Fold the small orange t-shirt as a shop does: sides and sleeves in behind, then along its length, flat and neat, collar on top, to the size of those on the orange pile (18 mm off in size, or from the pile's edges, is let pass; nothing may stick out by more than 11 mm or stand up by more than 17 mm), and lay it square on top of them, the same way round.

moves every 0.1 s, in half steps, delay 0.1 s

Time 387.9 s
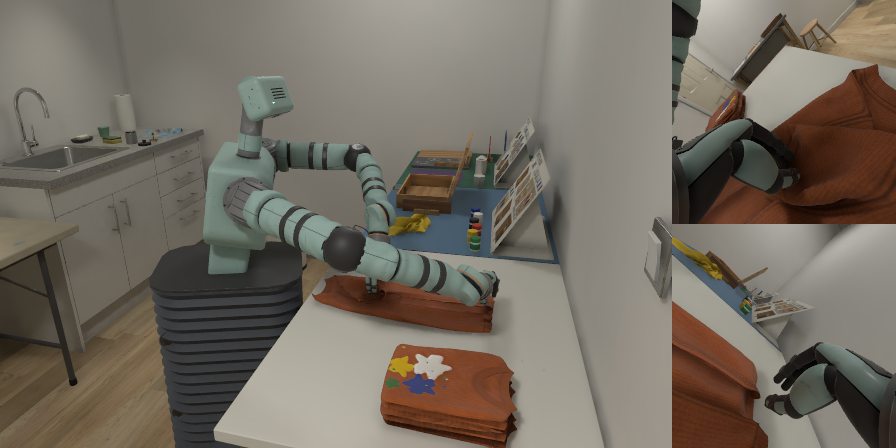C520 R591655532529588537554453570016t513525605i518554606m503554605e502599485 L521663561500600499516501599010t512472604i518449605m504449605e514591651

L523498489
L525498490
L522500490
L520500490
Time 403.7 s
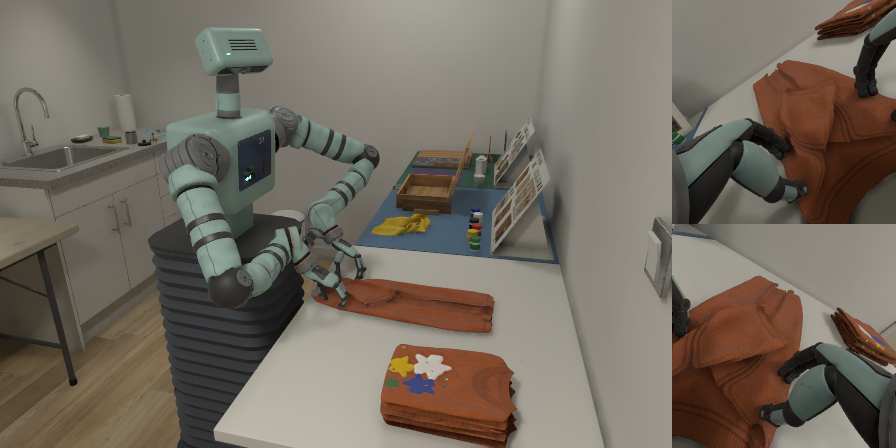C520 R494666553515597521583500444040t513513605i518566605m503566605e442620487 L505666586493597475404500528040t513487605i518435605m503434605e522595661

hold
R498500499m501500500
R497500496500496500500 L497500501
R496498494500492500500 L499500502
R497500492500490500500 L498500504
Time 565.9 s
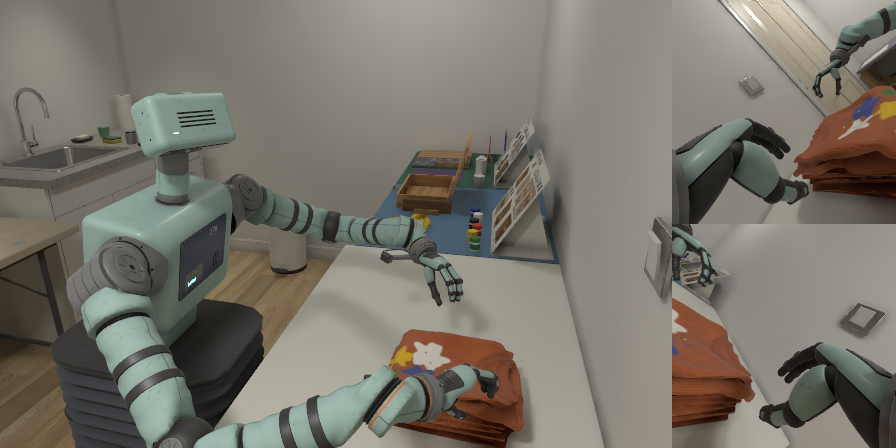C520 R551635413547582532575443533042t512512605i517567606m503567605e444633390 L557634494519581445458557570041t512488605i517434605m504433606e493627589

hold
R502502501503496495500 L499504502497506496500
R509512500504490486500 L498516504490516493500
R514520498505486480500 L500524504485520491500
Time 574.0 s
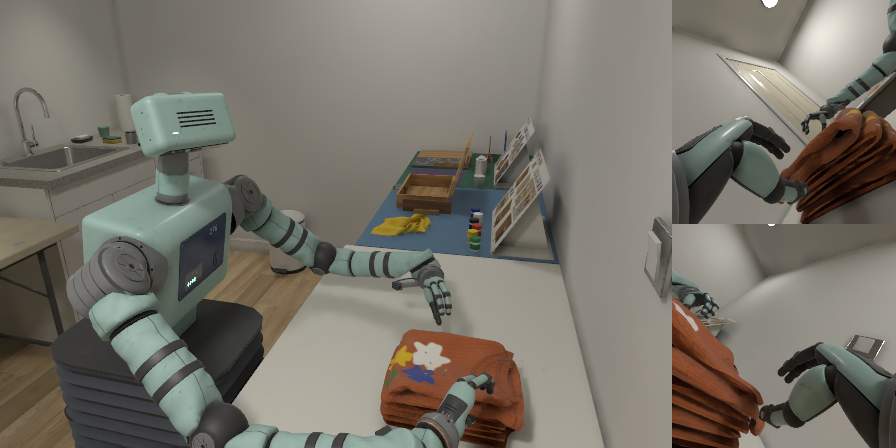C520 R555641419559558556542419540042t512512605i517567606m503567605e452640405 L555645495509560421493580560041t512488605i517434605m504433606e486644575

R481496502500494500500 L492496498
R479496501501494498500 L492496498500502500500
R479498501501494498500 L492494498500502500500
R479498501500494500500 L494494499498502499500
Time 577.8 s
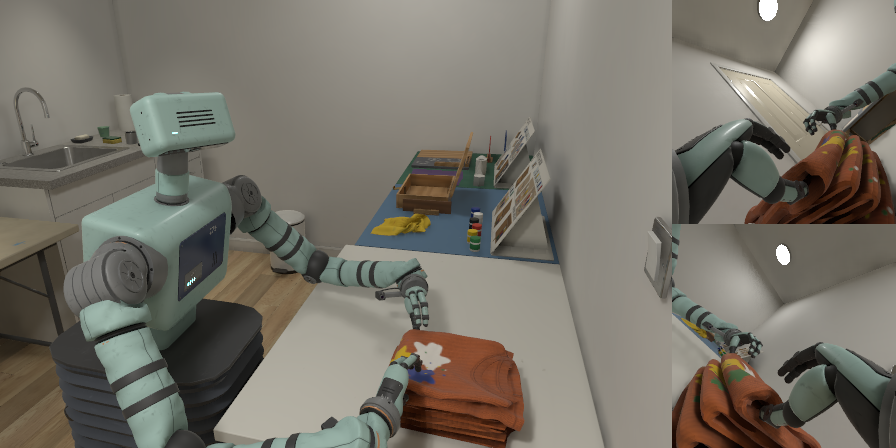C520 R529644438545557569531418548042t512512605i517567606m503567605e434652404 L541644482504557418497582557041t512488605i517434605m504433606e482650572

R502496519 L490496484
R502496519 L492498485
R503496517 L492498483
R502498514 L493496486
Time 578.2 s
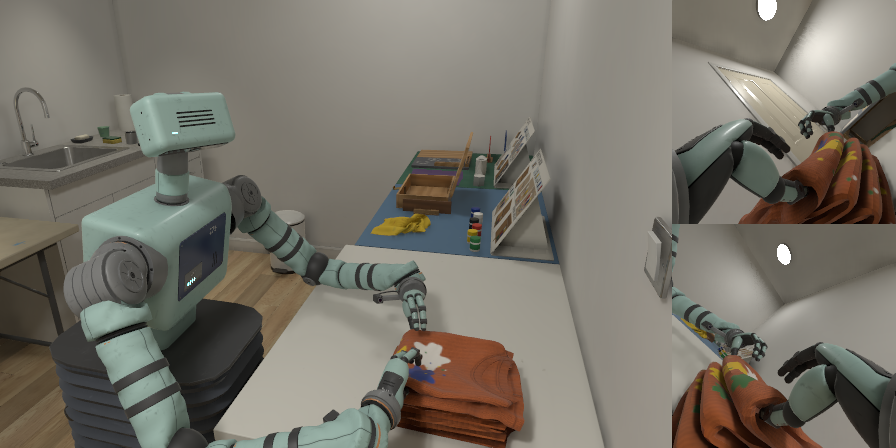C520 R530644442545557569531418548042t512512605i517567606m503567605e435653406 L539644478504557418497582557041t512488605i517434605m504433606e482650570

R500498509 L495496491
hold
hold
hold
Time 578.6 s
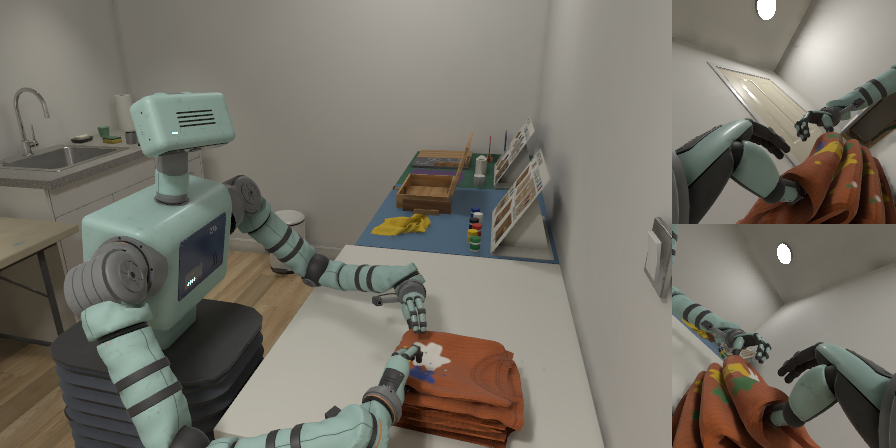C520 R530644444545557569531418548042t512512605i517567606m503567605e435653407 L538644476504557418497582557041t512488605i517434605m504433606e482650568

R496496503 L496496503
R494496504 L495496502e506494507
R492496503 L493496501e504494506
R492496503 L492496503502500501500e499500502
R492496503 L492498503e499502502
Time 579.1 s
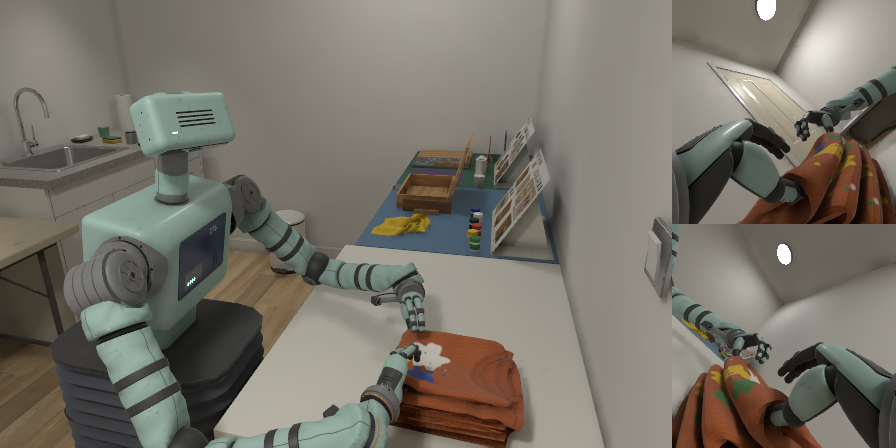C520 R530643444545557569531418548042t512512605i517567606m503567605e435654407 L538644476504557418497582557041t512488605i517434605m504433606e482650570

R492498503 L493498501
R492496503 L493496501
R492496503 L492496503
R492496503 L492496503
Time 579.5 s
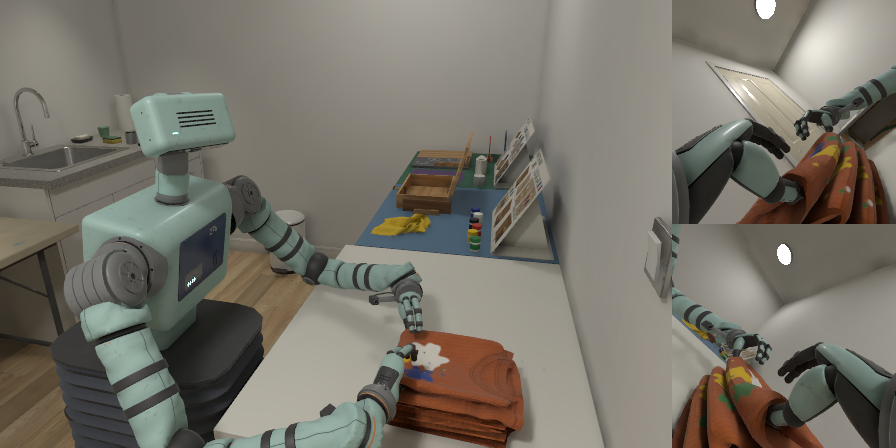C520 R528643445545557569531418548042t512512605i517567606m503567605e433654407 L536644476504558418497582558041t512488605i517434605m504433606e481650571

R492496503 L492496503
R492496503499500502500 L492496503
R492496503 L493496501
R492496503 L493496501
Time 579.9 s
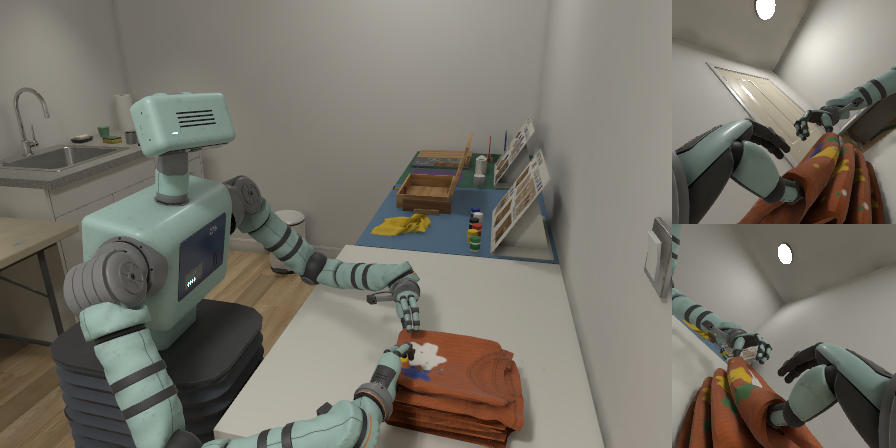C520 R527643445545558568532418548042t512512605i517567606m503567605e432655407 L535644477504558418497582558041t512488605i517434605m504433606e480651572

R492498503 L493496501
hold
R497496501
hold
hold
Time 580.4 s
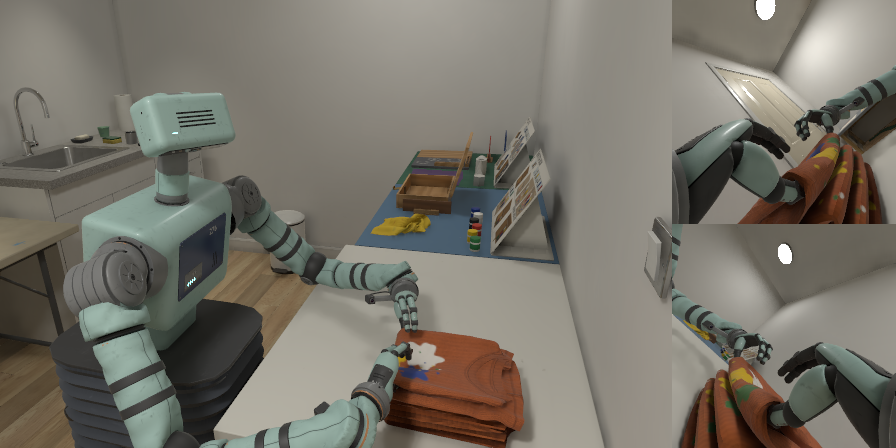C520 R526643445544558569532418548042t512512605i517567606m503567605e431655407 L534644477504558418497582558041t512488605i517434605m504433606e480651572

R496496500 L495498502
R495496502
R492496503 L493496501
R492496503501502498500 L492496503
R493496501 L492496503
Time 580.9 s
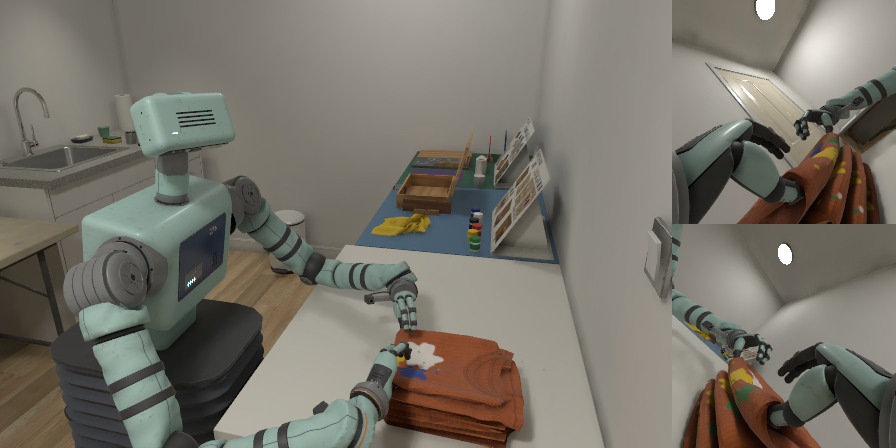C520 R525643446544558569532418548042t512512605i517567606m503567605e431655406 L534644477504558418497582558041t512488605i517434605m504433606e480651572

R492498503 L492496503
R490498502 L493496501
R493496501 L493496501
R493496501 L492498503499500497500
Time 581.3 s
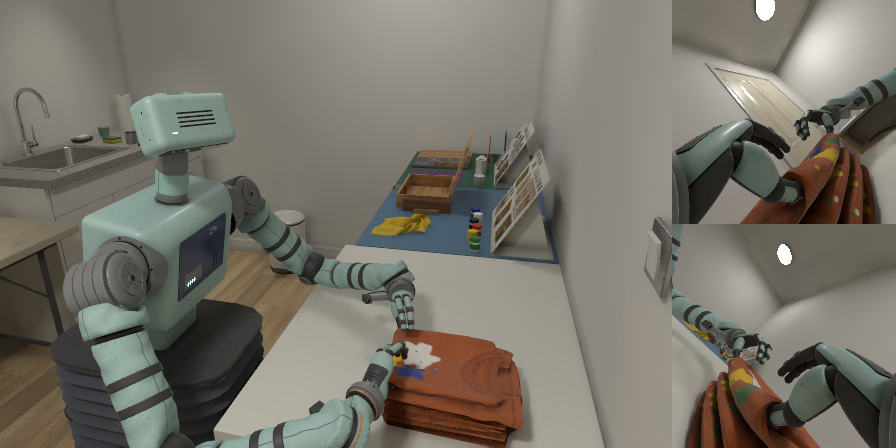C520 R524643446545557568532418548042t512512605i517567606m503567605e429656407 L532643477504558418497582558041t512488605i517434605m504433606e479651573

hold
R495496502 L496496500
hold
hold
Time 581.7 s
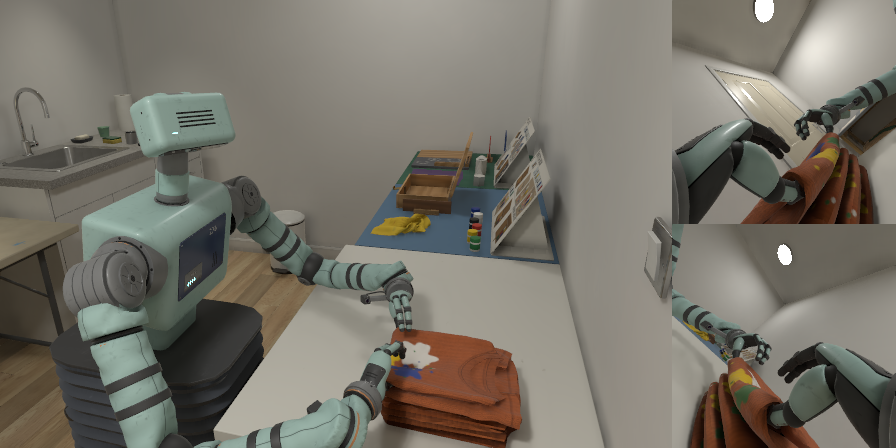C520 R523643446545557568532418548042t512512605i517567606m503567605e428657407 L531643478504557418498582557041t512488605i517434605m504433606e478652573

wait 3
R496496500 L496496503
R493496501 L494496504
R492498503 L492496503499500502500
R492498503500498500500 L493496501
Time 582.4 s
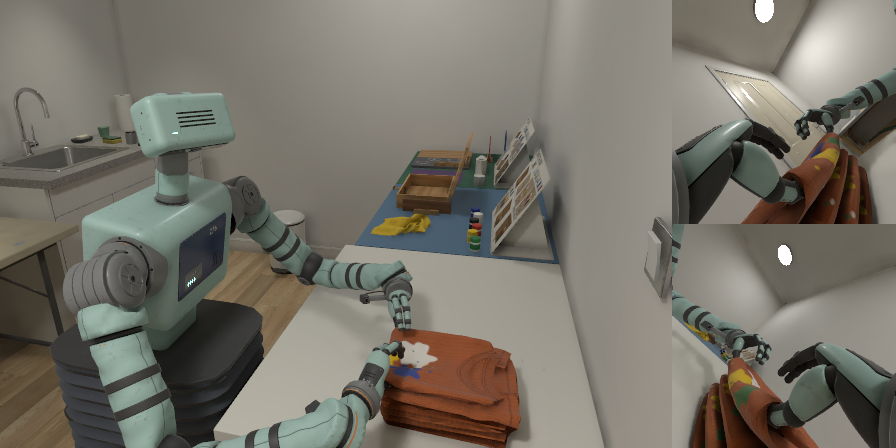C520 R522643446545557568532418548042t512512605i517567606m503567605e428657406 L531643478504557418498582557041t512488605i517434605m504433606e478652574

R492496503 L493496501
R492496503 L492496503
R492496503 L492496503
R492496503 L494496504
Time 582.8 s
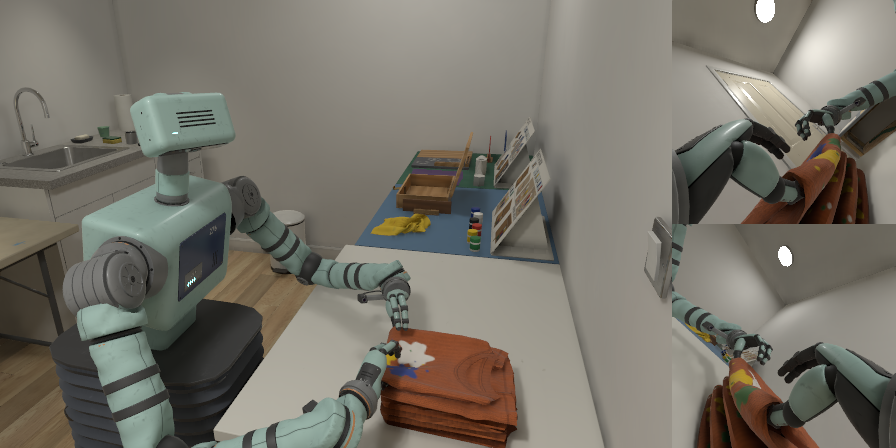C520 R521643447545557569531418548042t512512605i517567606m503567605e427657406 L530643478504557418497582557041t512488605i517434605m504433606e477652575

hold
hold
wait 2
R503496493 L504498502
R507498486 L511498505502500501500
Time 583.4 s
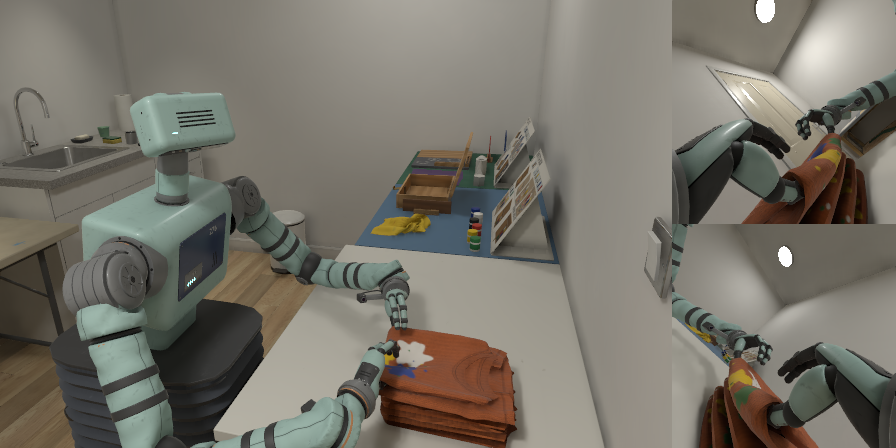C520 R520643447545557569531418548042t512512605i517567606m503567605e426657406 L529643479504557418497582557041t512488605i517434605m504433606e477652575

R505498480 L514498513
R498498477 L511498518
R494496475 L508496521
R494496475 L509496524
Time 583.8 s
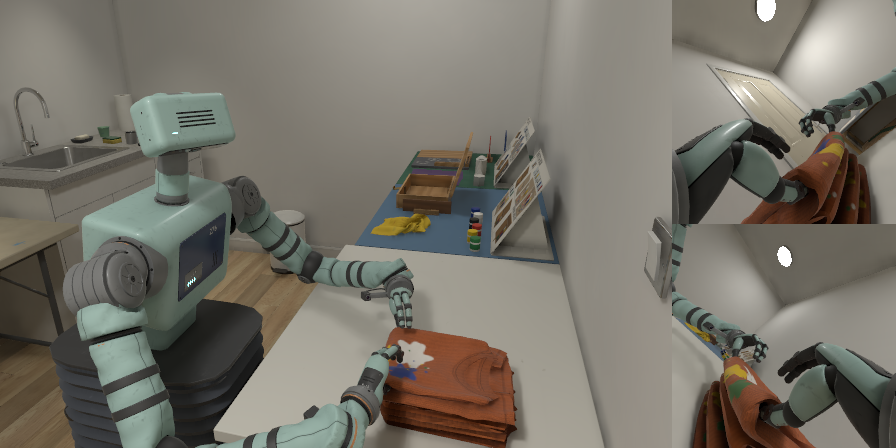C520 R522643443545557569531418548042t512512605i517567606m503567605e427656405 L532643481503558418497582558041t512488605i517434605m504433606e478651576

R499498478 L511498523
R507498481 L514498518
R513496482 L519496511
R516496479 L525496507
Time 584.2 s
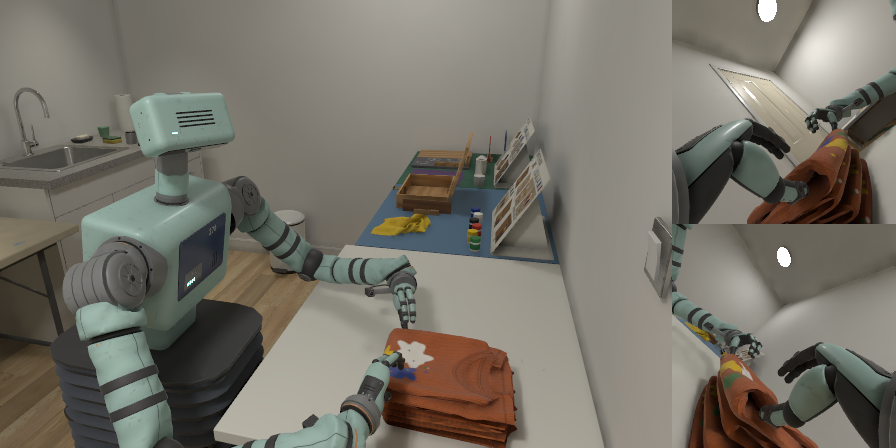C520 R522643437545557569531418548042t512512605i517567606m503567605e428655403 L535643486503558418497582558041t512488605i517434605m504433606e478651577

R521496479 L529496505
R522496482 L530496503
R523498484 L529494500
R525498485 L527496499
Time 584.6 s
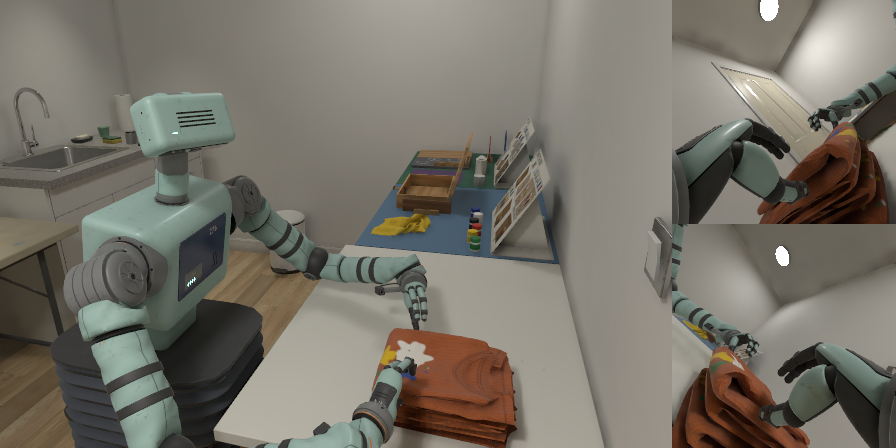C520 R527643433545557569531418548042t512512605i517567606m503567605e432652402 L542643487503558418497582558041t512488605i517434605m504433606e482648575

R526496488 L525496498
R527496490 L526496497
R527496490 L529496496
R527496490 L529494494
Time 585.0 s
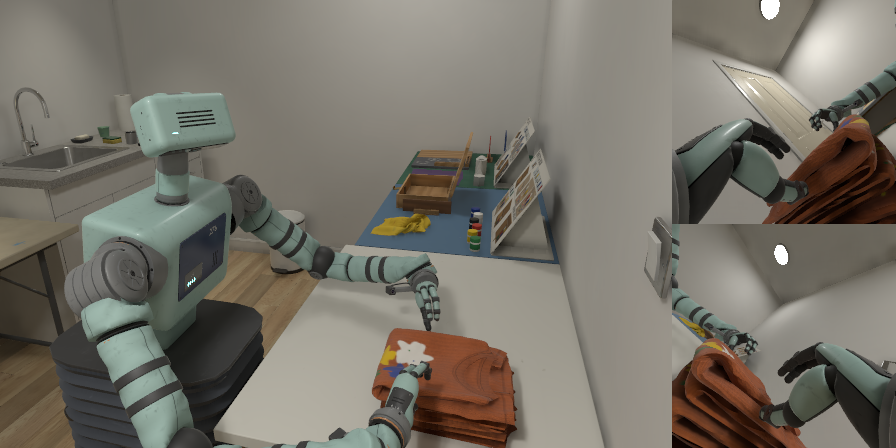C520 R533643430545557569531418548042t512512605i517567606m503567605e438648402 L548643486503558418497582558041t512488605i517434605m504433606e486646571

R526496492 L528496493
R525496494 L526496492
R525496494 L526494492
R525496494 L524494491
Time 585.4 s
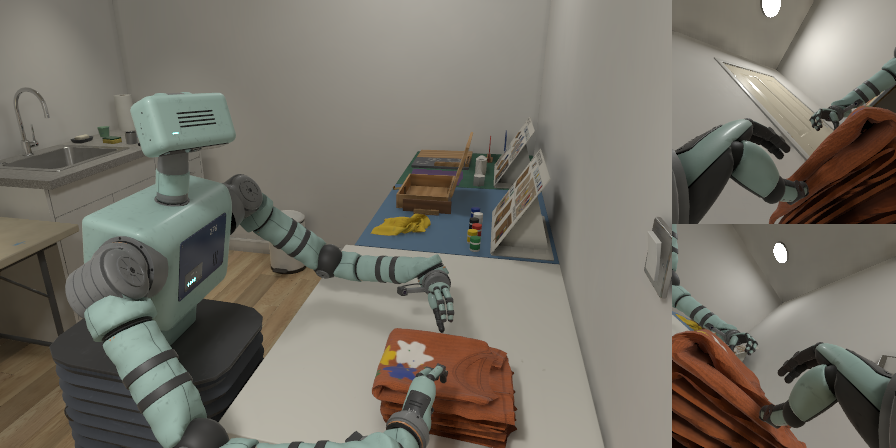C520 R539643428545557569531418548042t512512605i517567606m503567605e445644402 L555643485503558418497582558041t512488605i517434605m504433606e491643566

R525496494 L522496490
R525496494 L522496490
R522496495 L520496490
R521496497 L518498489
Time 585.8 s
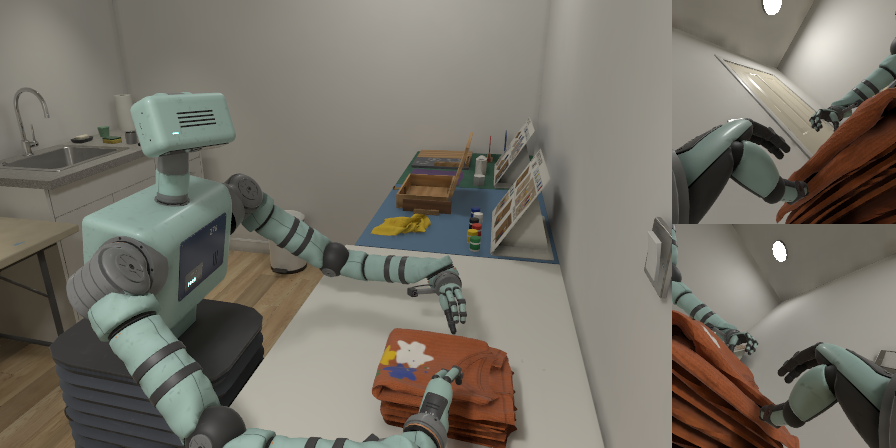C520 R546643427545557569531418548042t512512605i517567606m503567605e451639404 L561643483503558418497582558041t512488605i517434605m504433606e495639561

R521496499 L518496489
R520496500 L518496489
R520496500 L517496488
R518496500 L514496489
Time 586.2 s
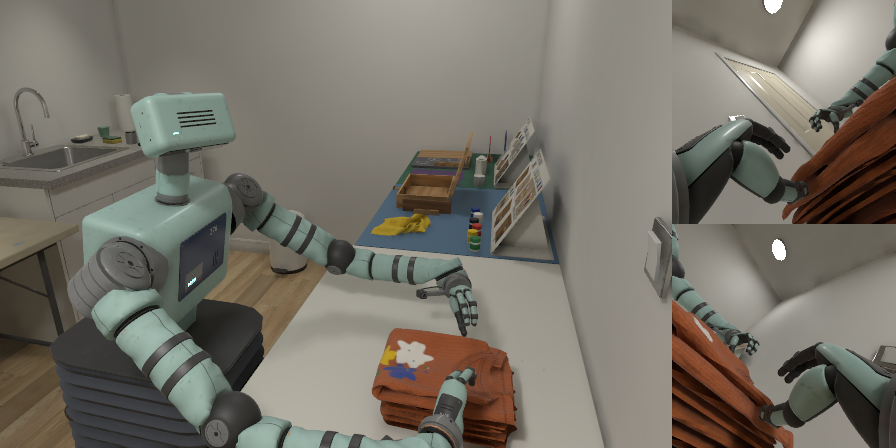C520 R551643426545557569531418548042t512512605i517567606m503567605e457634405 L566643480503558418497582558041t512488605i517434605m504433606e498635555

R508496502 L507496494
hold
hold
hold
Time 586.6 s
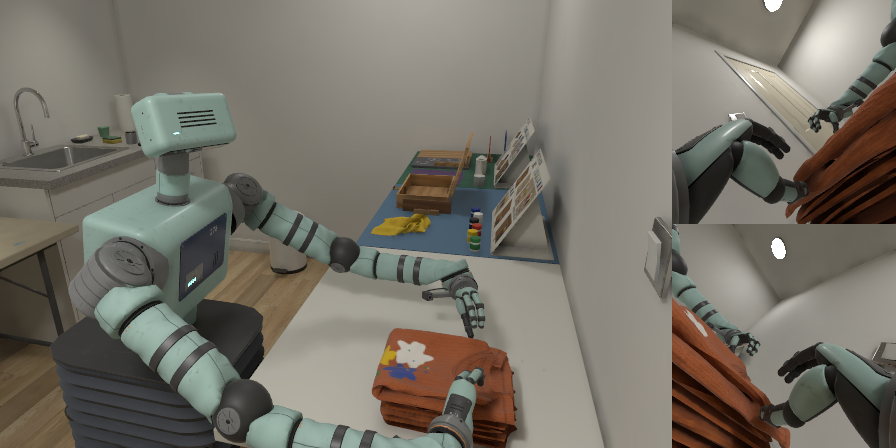C520 R554643426545557569531418548042t512512605i517567606m503567605e461630407 L568643478503558418497582558041t512488605i517434605m504433606e500632552

R498498504498506499500 L496498498500494500500
R500498509498512499500 L496498494498488499500
R500498513500514500500 L495498491499486497500
R500498513500514500500 L494498489501486498500
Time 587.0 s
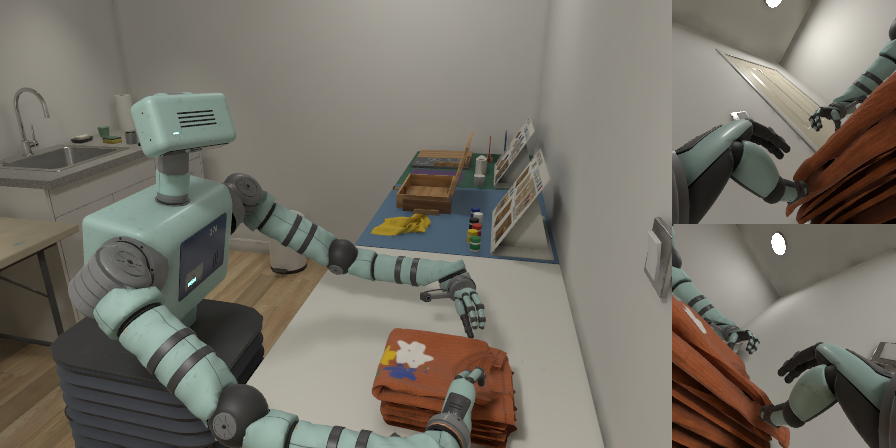C520 R554644427548558566533418547042t512512605i517567606m503567605e459633407 L568643478507557418494582557041t512488605i517434605m504433606e499634553

R500500513500514500500 L494498489500486500500
R502500514500514500500 L494498489498486499500e489512504
R504498515500510500500 L495498487498490499500e494506499
R505496518500506500500 L496496485500494500500
